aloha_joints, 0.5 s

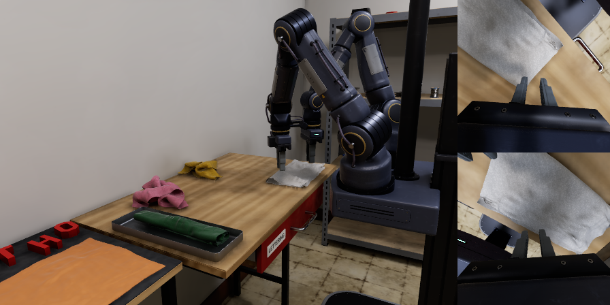R joints -43 28 -13 130 -22 35 11, 300 -74 877, 1 -2 -100, 62 -79 2, 20. L joints -17 35 12 116 -34 44 -88, 366 55 872, -2 -3 -100, -61 79 -1, 23. Torso joints 488. Base. Camera -107 1166 1219, 52 -82 -24, -85 -52 -3
[-0.293, 0.616, 0.203, 2.029, -0.589, 0.769, -1.530, 0.21, -0.748, 0.489, -0.229, 2.262, -0.375, 0.618, 0.201, 0.18, 0.488, 0.000, 0.000, 0.000]

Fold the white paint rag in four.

[-0.152, 0.674, 0.304, 1.935, -0.602, 0.822, -1.910, 0.21, -0.946, 0.638, -0.258, 2.151, -0.262, 0.643, 0.590, 0.18, 0.488, 0.000, 0.000, 0.000]
